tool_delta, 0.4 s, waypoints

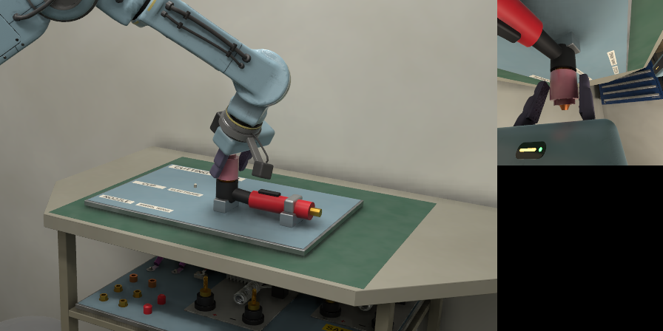R -37 354 1184, -34 87 35, -69 2 -72, 50. Camera 443, 1 28 96, 100 -4 0

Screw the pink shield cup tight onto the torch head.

R509498493479542440500
